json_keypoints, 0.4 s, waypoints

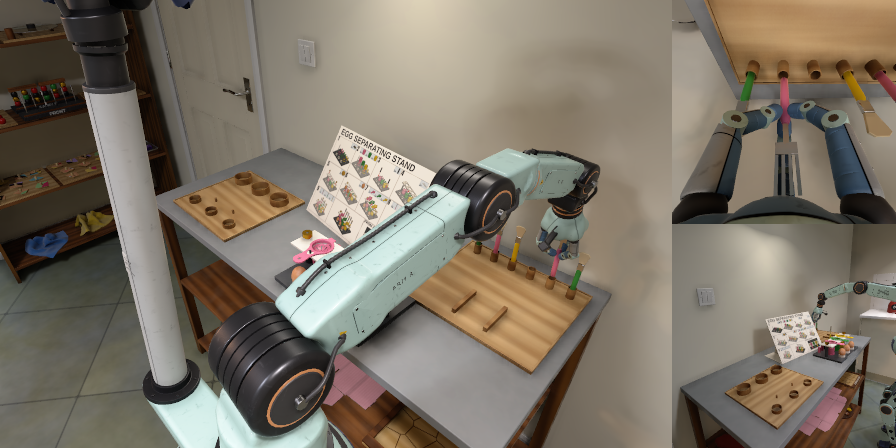R 769 -77 943, 33 0 -94, 49 86 17, 7, tips 0 -10 146, 11 7 146, -10 6 146. Base. Camera -191 -312 1596, 57 61 -55, 72 -70 -2
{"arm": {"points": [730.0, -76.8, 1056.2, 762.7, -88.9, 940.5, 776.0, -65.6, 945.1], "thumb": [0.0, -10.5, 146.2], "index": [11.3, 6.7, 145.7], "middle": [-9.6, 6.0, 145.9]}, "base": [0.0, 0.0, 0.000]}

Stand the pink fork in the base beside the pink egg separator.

{"arm": {"points": [630.9, 20.7, 1086.2, 661.9, 11.2, 970.2, 671.8, 28.3, 973.2], "thumb": [0.0, -2.1, 141.9], "index": [0.7, 0.4, 139.5], "middle": [0.2, 0.1, 140.1]}, "base": [0.0, 0.1, 0.000]}
